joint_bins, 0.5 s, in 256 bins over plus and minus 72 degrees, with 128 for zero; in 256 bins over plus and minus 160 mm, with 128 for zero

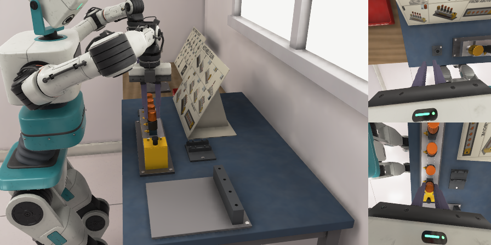R joints 121 38 -103 116 114 -85 -10, 371 -132 151, 0 0 -100, 99 -11 0, 27. L joints 113 66 -88 121 -70 105 -119, 353 284 180, 0 0 -100, 7 -100 0, 21. Torso joints 331. Base. Camera 294 -1216 627, 15 89 -43, 99 -17 -1

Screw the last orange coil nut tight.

138 126 115 129 132 138 224 0 128 128 128 128 127 127 128 41 130 128 128 128
